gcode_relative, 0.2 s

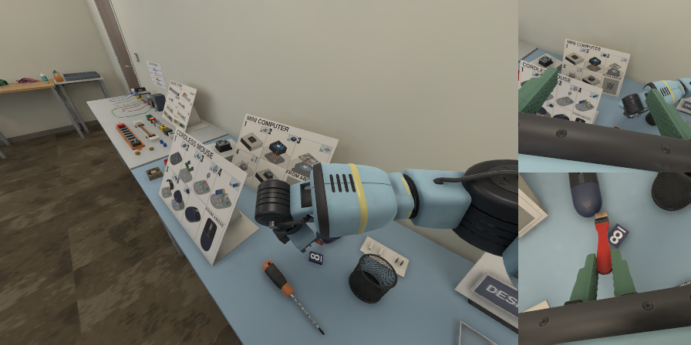R 495 -70 116, 29 -41 -86, -82 -58 -1, 17. L 317 228 582, 87 -38 -32, -42 -90 -6, 110. Base. Camera 190 11 550, 79 10 -60, 13 -99 0

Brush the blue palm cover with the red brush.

T1 G91 G1 X8.3 Y-3.5 Z13.8 A0.0 B0.0 C0.0 S0.4
